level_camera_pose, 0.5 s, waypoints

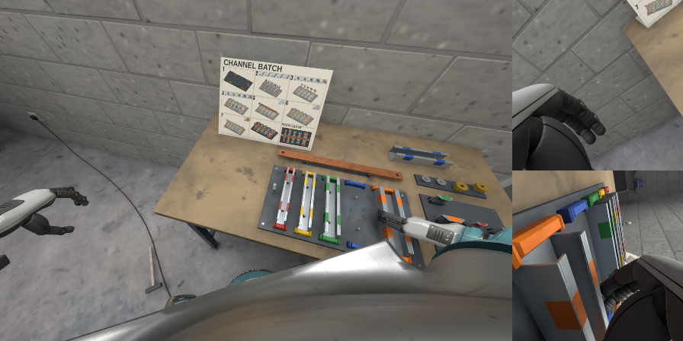R 417 509 174, 5 79 61, -96 -13 25, 56, tips 15 10 125, 21 81 125, 4 83 126. L -453 412 152, 0 99 14, -1 14 -99, 50, tips 15 -14 125, 21 -79 126, 4 -79 125. Base. Head -15 55. Camera 548, 0 82 57, 100 0 0
R604627294505579561404487525056t500500500i500500500m500500500 L387603288500599514499514401050t500500500i500500500m500500500 B500500500 E500500

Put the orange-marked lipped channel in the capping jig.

R604627294506579561404487526068t500495500i500507500m500505500 L387603288500599514499514401051i500501500m500499500
